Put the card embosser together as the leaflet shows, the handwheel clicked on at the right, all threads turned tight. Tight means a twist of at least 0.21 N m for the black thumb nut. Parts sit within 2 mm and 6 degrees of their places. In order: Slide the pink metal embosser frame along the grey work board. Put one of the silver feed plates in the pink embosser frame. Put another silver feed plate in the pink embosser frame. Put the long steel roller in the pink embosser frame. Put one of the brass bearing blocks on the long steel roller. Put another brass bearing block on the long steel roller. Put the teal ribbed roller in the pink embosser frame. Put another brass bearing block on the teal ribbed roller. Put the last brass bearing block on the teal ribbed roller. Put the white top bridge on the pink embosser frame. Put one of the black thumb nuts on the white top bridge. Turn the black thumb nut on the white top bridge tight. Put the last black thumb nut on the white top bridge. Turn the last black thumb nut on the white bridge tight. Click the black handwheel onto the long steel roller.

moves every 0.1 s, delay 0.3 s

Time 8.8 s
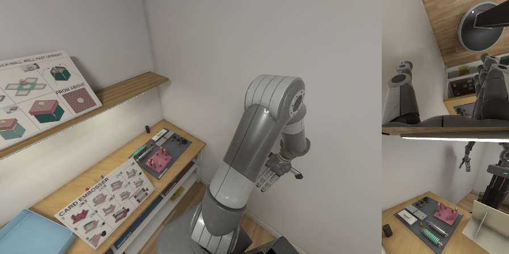C542 R611682346500600500415500448152t500408676i530590678m500590678r470590678e547542322 E468543

hold
Ri500503499r500503499
Ri500513494r500513494
Ri500520490r500520490
Ri500528483r500528483
Ri500522485r500522485
Ri500512491r500512491
Ri500506494r500506494
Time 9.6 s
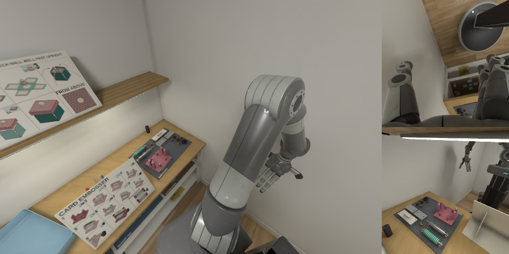C542 R611682346500600500415500448152t500408676i530610669m500590678r470610669e547542322 E468543

hold
Rt500501500m500499500
R495500503500495500500t500509500m500491500
R488500507500487500500t500512500m500488500
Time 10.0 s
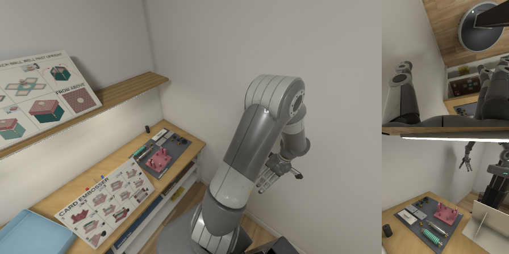C542 R611682346500600500415500448152t500407676i530621660m500590678r470621660e547542322 E468543

R479500511500479500500t500511500m500489500
R473500515500473500500t500509499m500490499
R466500519500466500500t500508499m500489499
R460500522500459500500t500507499m500489499
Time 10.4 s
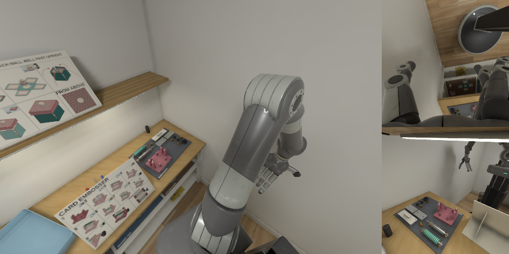C542 R605682349500600500426500433137t500418676i530619662m500578679r470619662e545540321 E468543

R456500524500456500500t500506500m500488500e490493493
R455501525500455500500t500507500m500487500
R456501523500455500500t500508500m500487500
R456501523500455501500t500509500m500488500
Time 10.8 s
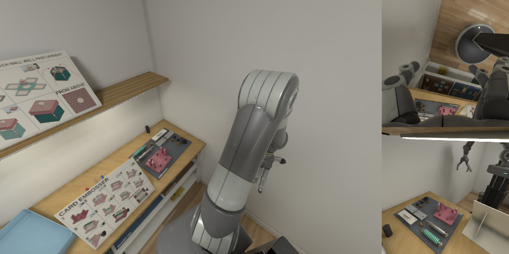C542 R588683359500600500477500403115t500427676i530619662m500565678r470619662e540537318 E468543

R455500520500455501500t500509500m500495500
R455501516500455501500t500509500m500495500
R454501512500455501500t500509500e494498497
R454501509500455500500t500510500e495497496
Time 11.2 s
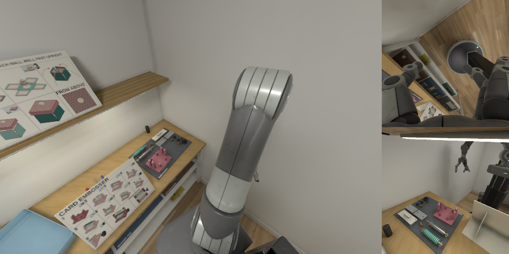C542 R571683368500600500538500407095t500434676i530619662m500552678r470619662e536536318 E468543

R454501506500455500500t500499500
R453501504500454501500t500506500i500504497m500485499r500504497
R453502502500455501500t500503500i500506495m500500501r500506495
R454502502500455501500
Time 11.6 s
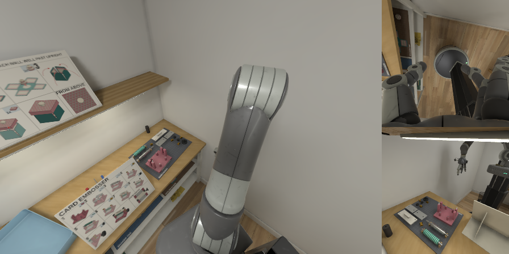C542 R548684373501600500593499463082t500444676i530619662m500549678r470619662e531535317 E468543

R454501501500455501500t500501500m500505501
R454501501500455501500t500503500i500501499m500503500r500501499
R454502499500455501500e497502504
R455502496499455501500e497502504
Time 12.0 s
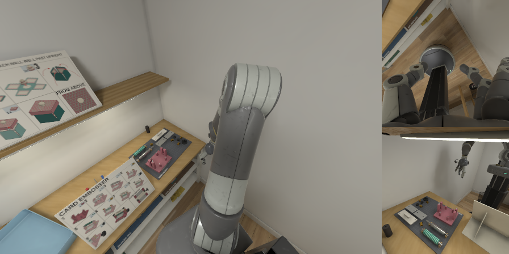C542 R530684374501600500597499524077t500446676i530624658m500547679r470624658e528534317 E468543

R457501493500455500500e495501503
R457501489500455500500
R457501486500455501500i500502498r500502498
R458502484499455501500
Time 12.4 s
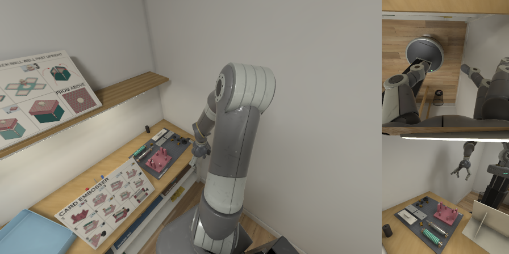C543 R510685373501600500558500581076t500448676i530623658m500548679r470623658e526535318 E468543

R459502482499455500500
R458501482500455501500
R458501482500455501500e495504507
R459501482500456500500e495506511
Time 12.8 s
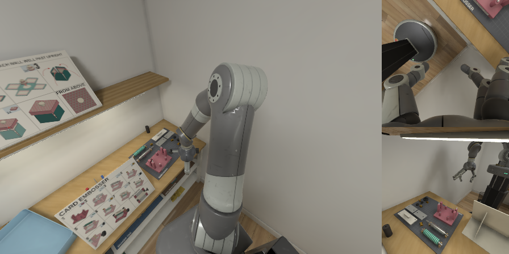C542 R491686366501600500491500600076t500449676i530623659m500548679r470623659e522535320 E468543

R463501484499460500500e494506511
R467501486499465501500e493506511
R473501489500471501500e494505509
R480501491500478500500
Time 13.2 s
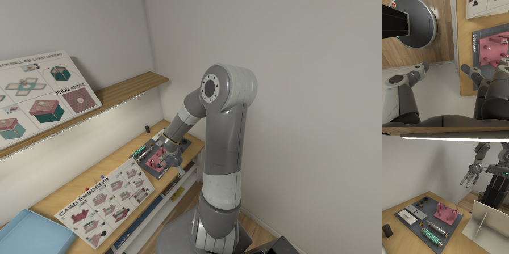C542 R473686359501600501430500571076t500449676i530623659m500548679r470623659e519536323 E468543

R488501495500487500500
R495500498500495501500
hold
hold
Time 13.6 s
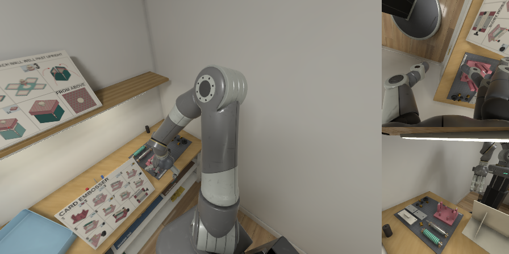C542 R462686354501600500407501537076t500449676i530623659m500548679r470623659e516539327 E468543

hold
B500500497
B500500490
B500500480
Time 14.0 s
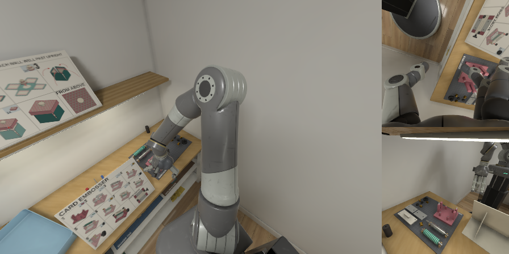C542 R461686354500600500406500535076t500449676i530623659m500548679r470623659e516539327 E468543

B500500470
B500500461
R501500501 B500500452
B500500444
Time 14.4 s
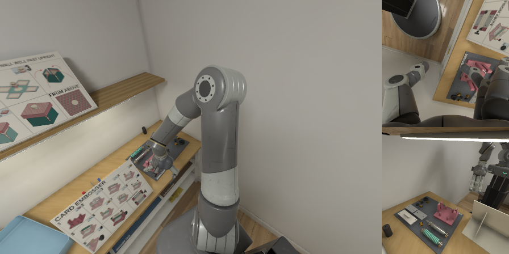C542 R461686354500600500406500535076t500449676i530623659m500548679r470623659e515539327 E468543

B500500438
B500500432
B500500428
B500500424
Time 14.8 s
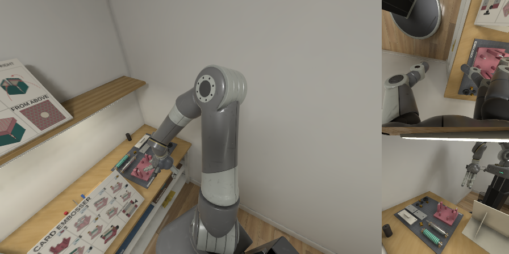C542 R462686354500600500406500535076t500449676i530623659m500548679r470623659e514539327 E468543

B500500422
B500500421
B500500422
B500500423
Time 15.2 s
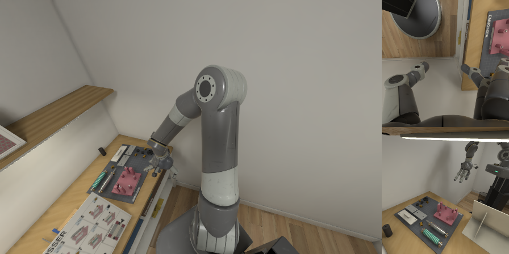C542 R462686354500600500406500535076t500449676i530623659m500548679r470623659e514539327 E468543

B500500425
B500500429
B500500435
B500500442
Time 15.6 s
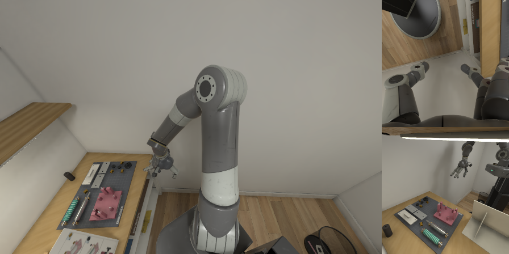C542 R462686354500600500406500535076t500449676i530623659m500548679r470623659e516539327 E468543

B500500449
B500500457
B500500466
B500500476
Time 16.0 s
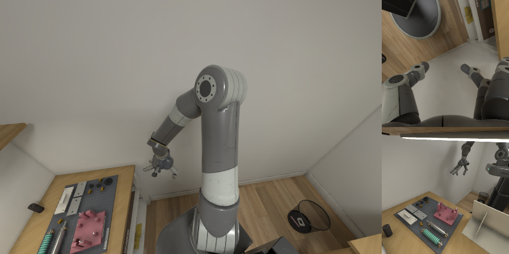C542 R462686354500600500406500535076t500449676i530623659m500548679r470623659e516539327 E468543

R499500499 B500500485
B501500495
B504500506
B511500519
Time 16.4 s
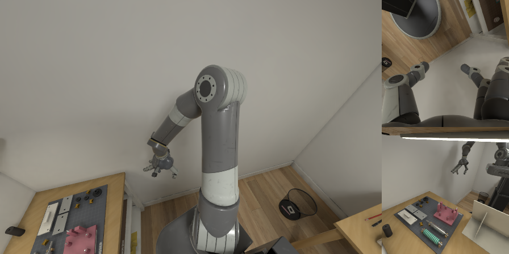C542 R462686354500600500406500535076t500449676i530623659m500548679r470623659e516539327 E468543

B518501531
R498500501 B525501542
R498500500 B532501550
B537502559
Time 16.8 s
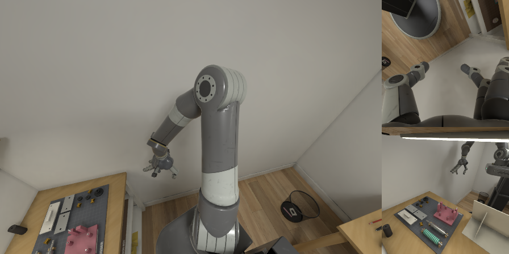C542 R461686354500600500406499535076t500449676i530623659m500548679r470623659e517539327 E468543

B541503568
R499500500500499499500 B544503572
B546503573
R499500500500500500500 B547503575
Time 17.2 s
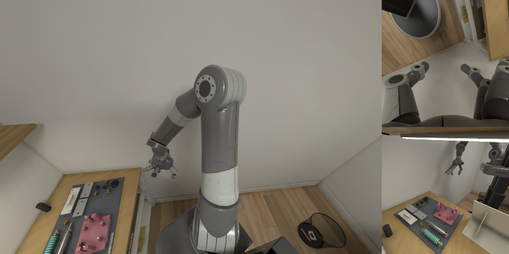C543 R461686354500600500406500535076t500449676i530623659m500548679r470623659e518539325 E468543

B546503575
R500500499 B544503572
B542503567
B538503561
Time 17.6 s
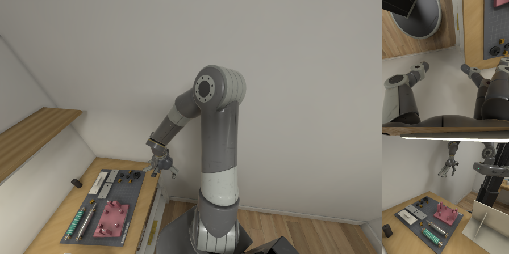C543 R461686354500600500406500535076t500449676i530623659m500548679r470623659e518539325 E468543

B533502553
B527502542
B520501532
R501500500 B513501520
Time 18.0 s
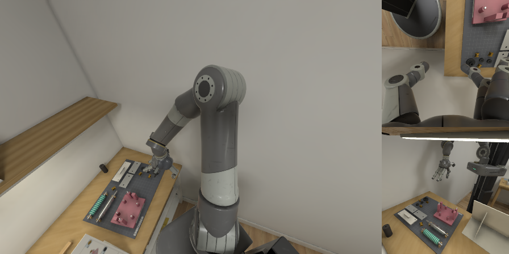C543 R461686353500600500406500535076t500449676i530623659m500548679r470623659e518539325 E468543

B506501510
R502499500
hold
hold
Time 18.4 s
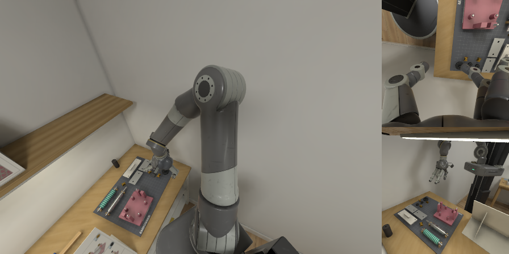C543 R461687354500600500406500535076t500449676i530623659m500548679r470623659e516539327 E468543

hold
B500500500
E513505
E540514
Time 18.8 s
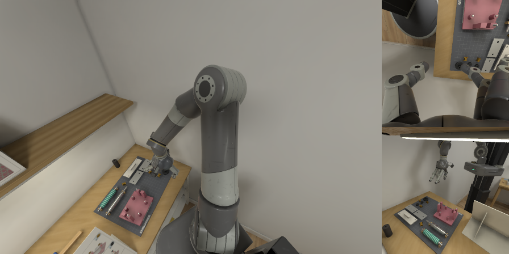C543 R461686354500600500406500535076t500449676i530623659m500548679r470623659e516539327 E468543

E574526
E605536
E625543
E631545
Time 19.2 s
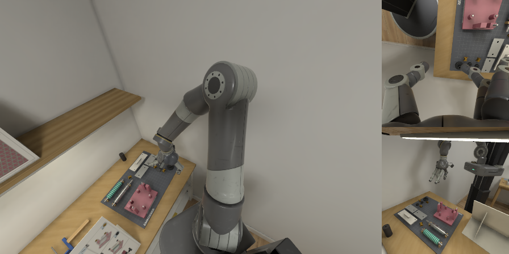C545 R479685358500600500412500548076t500449676i530623659m500548679r470623659e529538324 E476545

E621542
E597534
E562522
hold
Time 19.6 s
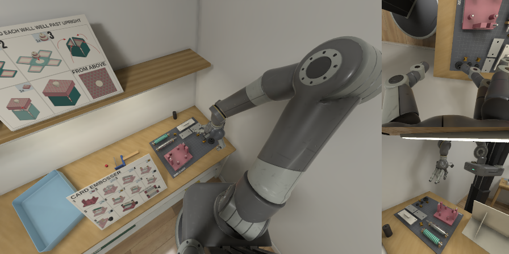C555 R540682355500600500444500583076t500449676i530623659m500548679r470623659e569535302 E504555

hold
hold
hold
hold
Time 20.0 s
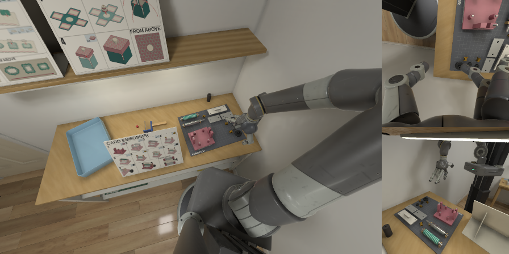C560 R572681340500600500469500595076t500449676i530623659m500548679r470623659e585533281 E520560

hold
R492504506
R483510513
R473516520500499500500
R466519526500498500500
R461521528
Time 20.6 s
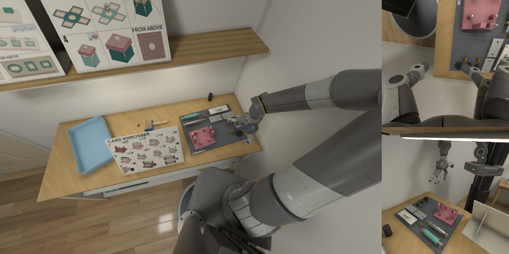C560 R571681341500600500469500595076t500449676i530623659m500548679r470623659e585534283 E520561

R459522529501499500500
R459522530501498500500e486523540
R461521529e485525537
R468520524501499500500e485522531
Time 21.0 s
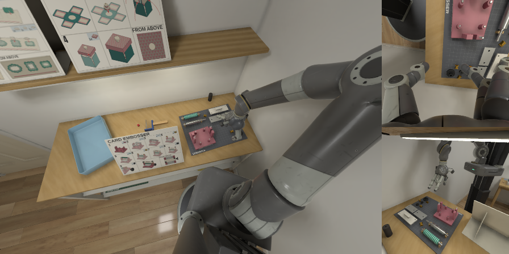C561 R557690351500600499468501595076t500449676i530623659m500548679r470623659e583541299 E520561

R475517518501499500500
R485511511
R493507505
hold
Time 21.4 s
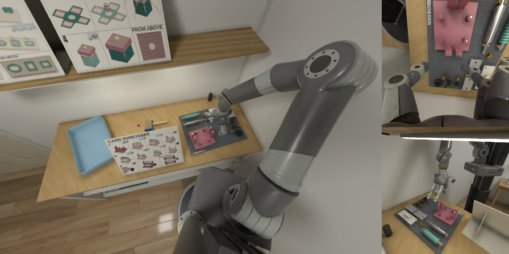C561 R539700365500600499466501594076t500449676i530623659m500548679r470623659e575554318 E520561

R500501500
R500500500
hold
hold
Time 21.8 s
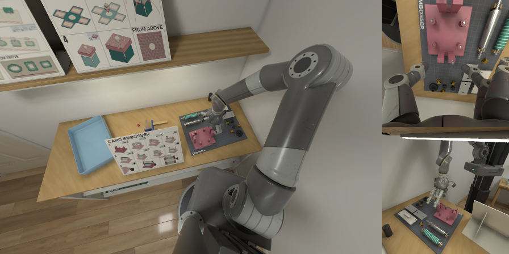C561 R536703367500600500465500594076t500449676i530623659m500548679r470623659e573556320 E520561

R500507500t500502500i500502498m500496500r500502498
R500515500t500506499i500499500m500490498r500499500
R500523501t500503499i500502498m500496499r500502498
R500528501t500500499i500505496m500503500r500505496
R500530501t500498501i500505496r500505496
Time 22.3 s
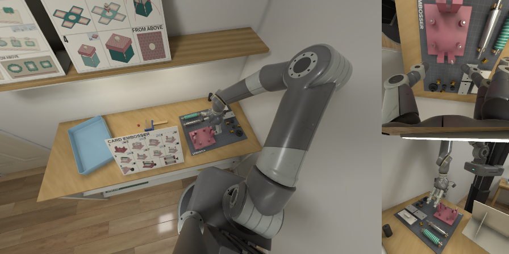C561 R536704367500600500465500594076t500449676i530623659m500548679r470623659e573556321 E520561

R500529501t500501501i500504496m500501501r500504496
R499526500i500501499r500501499
R500522500t500504500m500496500
R500515500t500511500m500489500
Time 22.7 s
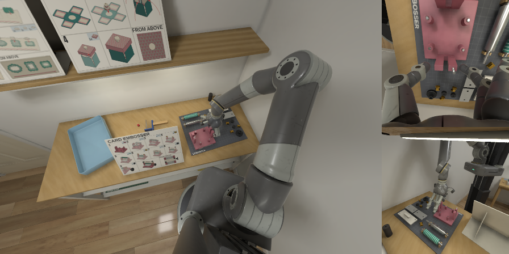C561 R536718367500600500465500594072t500451676i530625657m500547678r470625657e570566329 E520561

R500508500t500502499i500502498m500497499r500502498
R500504500t500508499i500499500m500489498r500499500
R500501500t500505500i500502498m500495500r500502498
hold
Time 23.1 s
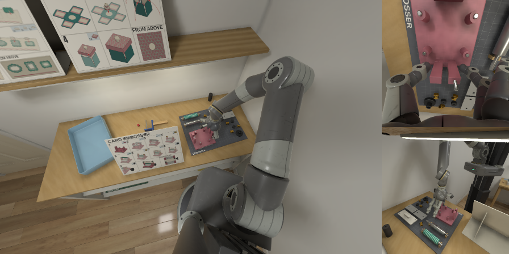C561 R536726367500600500465500594064t500455676i530623659m500542678r470623659e569571332 E520561

Rt500501500m500498500
Rt500506498i500502498m500489497r500502498
Rt500512497i500497502m500480494r500497502
Rt500515496i500493505m500476493r500493505
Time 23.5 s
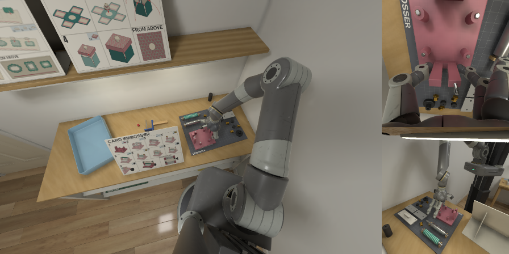C561 R536727368500600500465500594053t500460676i530621661m500537678r470620661e568571332 E520561

Ri500493505r500493505
Rt500516497i500496503m500476494r500496503
Ri500499501r500499501
Rt500515497i500501500
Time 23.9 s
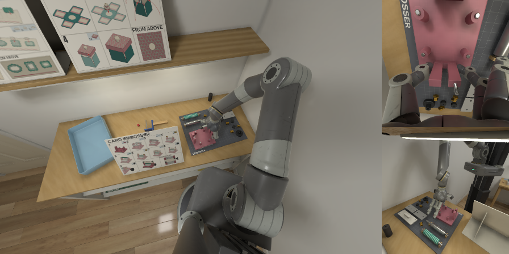C561 R536727367500600500465500594050t500461675i530615665m500535677r470615665e568571332 E520561

R501499499
Rm500475493r500499500
Ri500498501r500499500
R500499500500499500500i500496502
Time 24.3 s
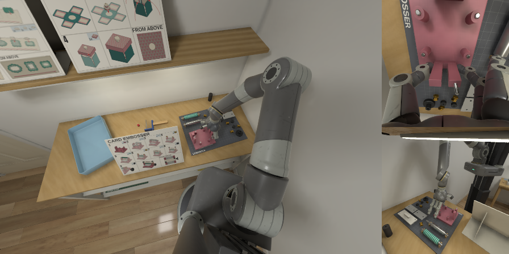C561 R536727367500600500465500594050t500462676i530608670m500535678r470609670e568571332 E520561

Ri500496503r500495503
R502499500i500495502r500493504
R504499501
R508499502i500500499
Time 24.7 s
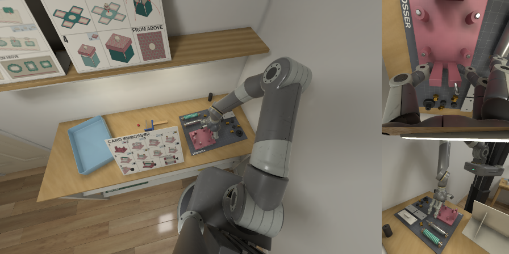C561 R536727367500600500465500594050t500462676i530605672m500535678r470607670e568571332 E520561

R512499503i500496502r500497501
R516499504i500494503
R517499505r500497501
R517500504r500496501
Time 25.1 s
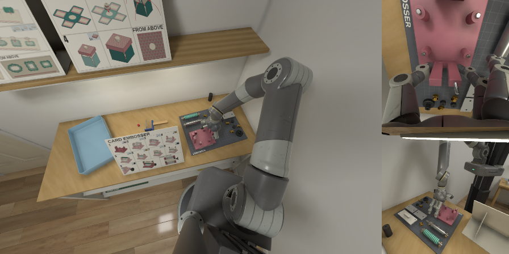C561 R537727368500600500465500593050t500462676i530601673m500535678r470601674e569571332 E520561

R511500503t500494502i500528481m500514504r500527482e513504497
R509500503e511503498
R507500502r500520487e505501499
Rr500507494
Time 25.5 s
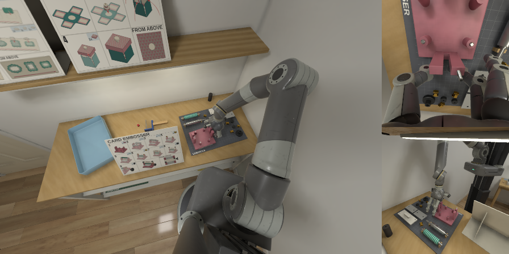C561 R543727370500600500465500594014t500475673i530596676m500512672r470597675e575572331 E520561

hold
R500500500t500501500m500499500r500502498
R501494500t500510500m500490500
R500485500t500512500m500489500
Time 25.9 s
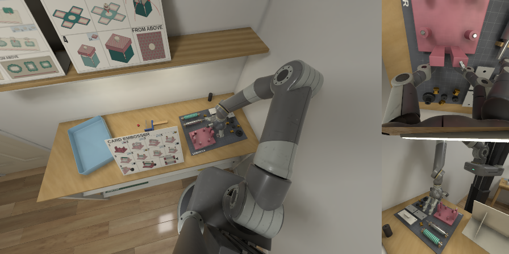C561 R546727370500600500465500594044t500465676i530624657m500533678r470623659e576573330 E520561

R500475500t500512500m500488500
R500468500t500502499i500500501m500496499
R498465500t500501500m500499500
R494466498t500502499m500497499
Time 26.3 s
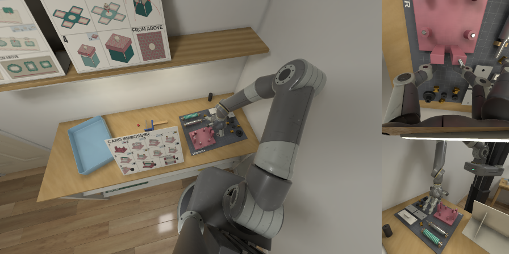C561 R545722370500600500465500593028t500473676i530624657m500524678r470622659e577568327 E520561

R487471496t500508498i500495504m500488497r500499500
R479478494t500514496i500493506m500480493r500496503
R475489492499501500500t500502501i500501499m500501501r500503497
R473500491r500505496e488499504
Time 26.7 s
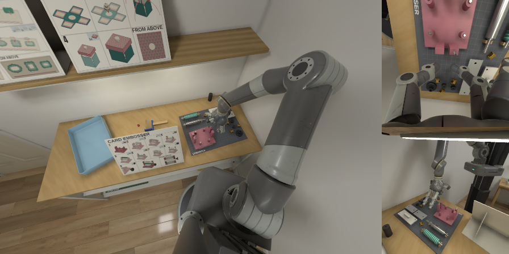C561 R544709370500600501465499594022t500476675i530624657m500521677r470622659e577560322 E520561

R478510493r500505496
R486518496t500497501r500505496
R493523498r500504496
R497523499
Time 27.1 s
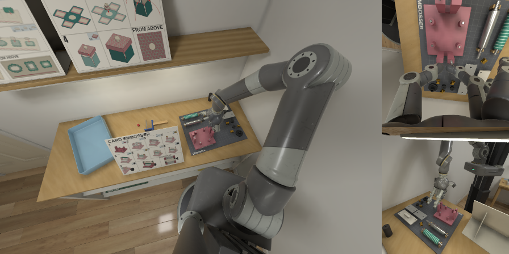C561 R534703367500600500465500594008t500482675i530622659m500514676r470618663e572556321 E520561

R499521499r500504496
R500519499r500503497
R500518500
R500518500
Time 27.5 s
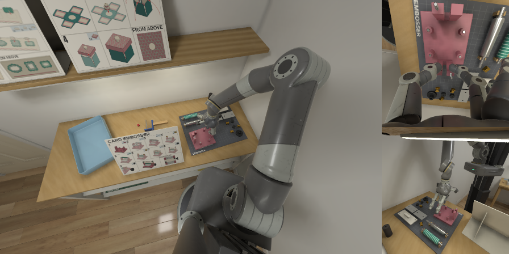C561 R530713366500600499465501594015t500480676i530624657m500519678r470621660e568561326 E520561

R500515500r500503497
R501511500
R501507500r500503497
Rr500503497
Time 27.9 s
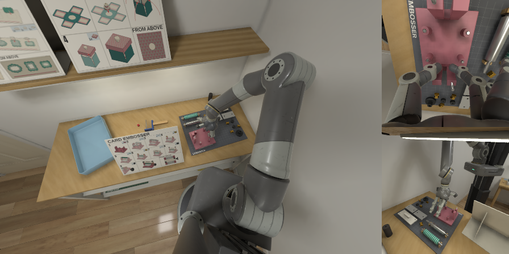C561 R530722365500600499465501594016t500479676i530624657m500519678r470620661e565568331 E520561

Rr500503497
Rr500507494
hold
R501500500
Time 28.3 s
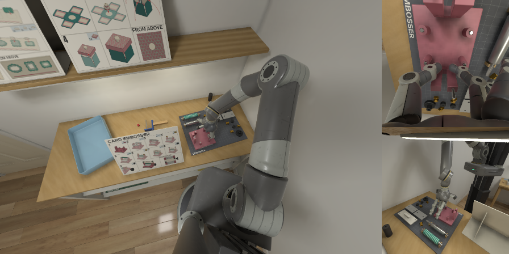C561 R530724366500600500465500594016t500479676i530624657m500519678r470617663e565569332 E520561

R503500501r500503497
R505500501
R505500501
R505500502
